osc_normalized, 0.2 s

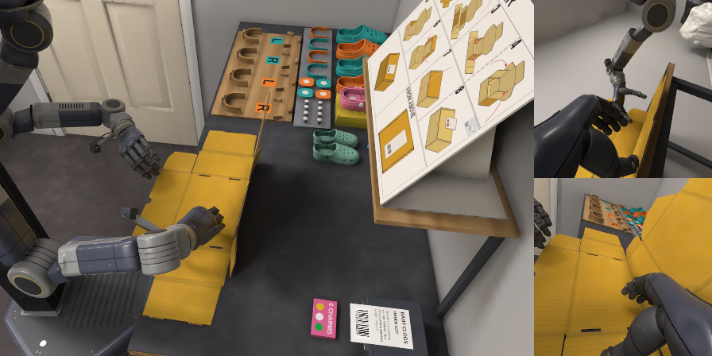R 474 -149 834, -15 29 -95, 56 81 16, 86, tips 15 -4 124, 21 97 125, 4 98 125, -12 98 122, -27 98 106. L 336 58 818, 70 -46 -55, -2 75 -66, 44, tips 15 -17 124, 21 -77 125, 4 -76 125, -12 -77 122, -28 -79 109. Base. Camera 625 -697 1618, 2 68 -73, 100 0 2

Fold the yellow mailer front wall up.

[0.067, 0.156, -0.048, -0.188, -0.170, 0.233, -0.79, 0.000, 0.000, 0.000, 0.000, 0.000, 0.000, 0.000, 0.000, 0.000, 0.000, 0.000, 0.000, 0.000, 0.000, 0.000, -0.092, 0.060, -0.035, -0.304, 0.220, 0.042, 0.08, 0.000, 0.000, 0.000, 0.000, 0.000, 0.000, 0.000, 0.000, 0.000, 0.000, 0.000, 0.000, 0.000, 0.000, 0.000, 0.000, 0.000, 0.000]
